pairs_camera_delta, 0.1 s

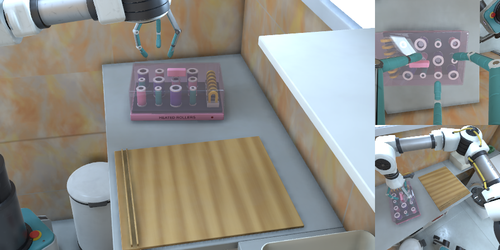R -90 -228 1427, -1 81 58, -87 -29 40, 70, tips 0 -41 199, 36 21 199, -36 21 199. Base. Camera 1678, 0 -82 -58

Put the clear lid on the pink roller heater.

done
